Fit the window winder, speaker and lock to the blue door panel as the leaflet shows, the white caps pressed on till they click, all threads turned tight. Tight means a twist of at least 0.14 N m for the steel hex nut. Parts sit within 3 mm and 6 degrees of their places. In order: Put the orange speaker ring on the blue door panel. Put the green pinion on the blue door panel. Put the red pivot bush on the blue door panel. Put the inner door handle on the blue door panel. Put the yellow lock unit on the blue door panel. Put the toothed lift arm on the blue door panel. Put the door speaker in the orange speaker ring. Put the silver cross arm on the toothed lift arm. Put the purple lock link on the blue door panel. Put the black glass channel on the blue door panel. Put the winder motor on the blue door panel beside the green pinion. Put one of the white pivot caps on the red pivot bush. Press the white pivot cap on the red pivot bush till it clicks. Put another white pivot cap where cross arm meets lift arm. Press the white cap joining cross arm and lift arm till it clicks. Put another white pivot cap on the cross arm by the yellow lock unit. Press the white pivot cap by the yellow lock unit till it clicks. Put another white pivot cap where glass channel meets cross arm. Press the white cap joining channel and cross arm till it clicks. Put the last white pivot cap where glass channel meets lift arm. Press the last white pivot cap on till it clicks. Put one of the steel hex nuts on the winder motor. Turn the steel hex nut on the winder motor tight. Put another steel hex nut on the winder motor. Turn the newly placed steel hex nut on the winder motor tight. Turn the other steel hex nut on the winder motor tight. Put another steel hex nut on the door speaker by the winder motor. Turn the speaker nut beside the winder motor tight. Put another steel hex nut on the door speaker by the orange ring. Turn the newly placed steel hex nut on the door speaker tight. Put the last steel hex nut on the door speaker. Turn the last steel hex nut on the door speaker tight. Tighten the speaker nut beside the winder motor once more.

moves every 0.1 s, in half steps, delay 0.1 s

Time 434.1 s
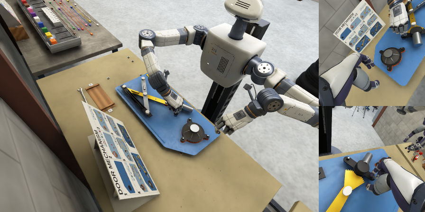C550 R535688403500600501595500468014t515526624i515567625m506544574r490540566l479539559e493635485 L587663357500600500597500524047t515484624i524422625m506422625r490459566l479461560e689637354

R475500472e503500491 Le498506499
R477500478
Ri496490498
Ri497489498
Ri497488498
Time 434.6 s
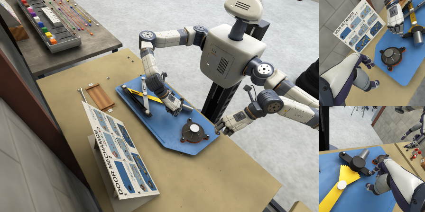C550 R532688399500600500594500467018t515526624i513575626m506543574r490540566l479539559e493635483 L586663356500600500597500524047t515484624i524422625m506422625r490459566l479461560e689638354

Ri498487498
Ri498485498
R494500502i499486498
R490500501i499487497
R490500501
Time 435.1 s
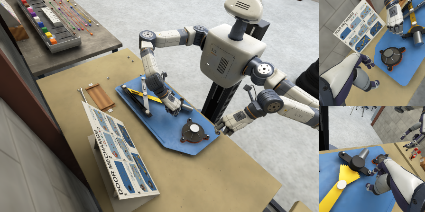C550 R531688399499600500594501466012t515526624i515562625m506543574r490540566l479539559e493635483 L586663356500600500597500524047t515484624i524422625m506422625r490459566l479461560e689638354

R492500500i498498499
R496500501i499506501
R499500504i499508502
R504500507
R507500510
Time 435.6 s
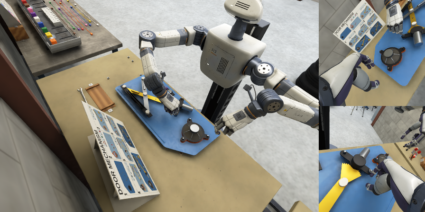C550 R530688400499600500594501466013t515526624i515565625m506544574r490540566l479539559e493635484 L586663356500600500597500524047t515484624i524422625m506422625r490459566l479461560e689638354

R512500513
R517500516i500504500
R519502515i500506501
R521502513i499509502
R517502509i499511502
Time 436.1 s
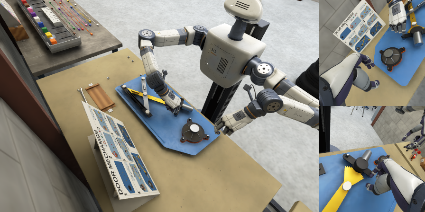C550 R533688403499600500594501466010t515526624i516560624m506544574r490540566l479539559e492635486 L586663356500600500597500524047t515484624i524422625m506422625r490459566l479461560e689638354

R518502503i498513502
Ri498514502
R509500495i498512502
R502500491
R497500489i499500500
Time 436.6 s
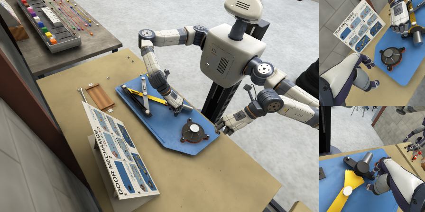C550 R535688403499600500594501467018t515526624i514575626m506544574r490540566l479539559e492635486 L586663356500600500597500524047t515484624i524422625m506422625r490459566l479461560e689638354

R493500490i500494499
R490500488i501493499e503498491
R485500486i501492499e503498491
R481500485i500491499e503498491
R478502488i500488498e502502493
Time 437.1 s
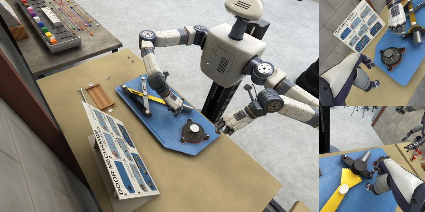C550 R533688399500600500594500467018t515526624i514575626m506544574r490540566l479539559e493635483 L587663356500600500597500524047t515484624i524422625m506422625r490459566l479461560e690637354

R479502492i500486498e501500496 Le499504498
R482502497i501485498e501496502
R488500502i502488498e500498500 Le498506499
R495498504i501496499
R499498504i500504501
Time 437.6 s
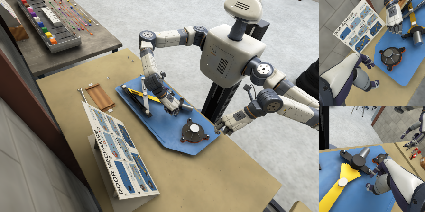C550 R530688399500600500594500467011t515526624i516560624m506543574r490540566l479539559e493635483 L586663356500600500597500524047t515484624i524422625m506422625r490459566l479461560e689638354

R505502509i499507501
R507500510
R512500513
R515500514i500504501
R519500515i499506501
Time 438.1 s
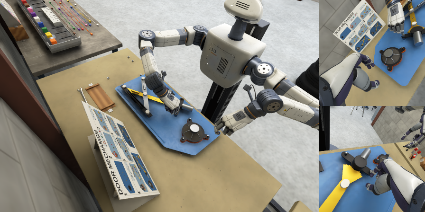C550 R531688401499600500594501466011t515526624i516561624m506544574r490540566l479539559e492634485 L586663356500600500597500524047t515484624i524422625m506422625r490459566l479461560e689638354

R521500513i499509502
R519502509i499510502
R518502505i499512503
R515500500i498514503
R509500495i498514502
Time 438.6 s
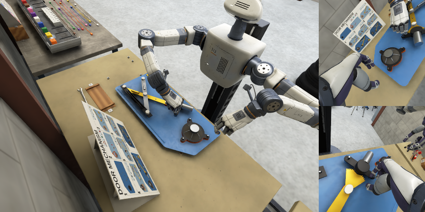C550 R535688403499600500594501467016t515526624i515571626m506544574r490540566l479539559e492634487 L586663356500600500597500524047t515484624i524422625m506422625r490459566l479461560e689638354

R502500491i498508500
R495500491i500499500
R493500490i500494499
R490500488i501493499
R493498485i500492499
